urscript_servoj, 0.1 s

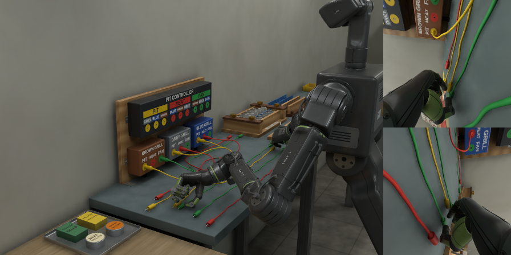R joints 10 61 -45 128 -8 -92 40, 368 -385 12, 1 -70 -72, 100 2 0, 9, tips 17 30 107, 18 64 108, 7 44 74, -10 40 66, -21 39 59. L joints 14 41 -42 115 -24 -91 34, 447 340 12, 11 71 -69, -98 -3 -19, 8, tips 18 -30 106, 18 -64 108, 6 -43 74, -10 -40 66, -21 -39 59. Torso joints 469. Base. Camera -276 1438 653, 50 -82 -28, -85 -52 0
servoj([0.1664, 1.0730, -0.7937, 2.2411, -0.1320, -1.6029, 0.6993]) # right
rq_move(232) # right
set_thumb([0.017, 0.030, 0.107]) # right
set_index([0.018, 0.064, 0.108]) # right
set_middle([0.007, 0.044, 0.074]) # right
set_ring([-0.010, 0.040, 0.066]) # right
set_little([-0.021, 0.039, 0.059]) # right
servoj([0.2374, 0.7186, -0.7330, 2.0125, -0.4261, -1.5797, 0.5963]) # left
rq_move(233) # left
set_thumb([0.018, -0.030, 0.106]) # left
set_index([0.018, -0.064, 0.108]) # left
set_middle([0.006, -0.043, 0.074]) # left
set_ring([-0.010, -0.040, 0.066]) # left
set_little([-0.021, -0.039, 0.059]) # left
set_torso([0.469])
set_base([0.000, 0.000, 0.0000])

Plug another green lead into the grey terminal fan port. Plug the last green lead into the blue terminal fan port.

servoj([0.1528, 1.0655, -0.8013, 2.2306, -0.1716, -1.5882, 0.7228]) # right
rq_move(231) # right
set_thumb([0.018, 0.031, 0.107]) # right
set_index([0.017, 0.064, 0.107]) # right
set_middle([0.007, 0.044, 0.073]) # right
servoj([0.2251, 0.7195, -0.7363, 2.0094, -0.4342, -1.5727, 0.6081]) # left
rq_move(232) # left
set_thumb([0.017, -0.029, 0.106]) # left
set_index([0.017, -0.064, 0.107]) # left
set_middle([0.006, -0.043, 0.075]) # left
set_base([0.000, 0.000, -0.0001])
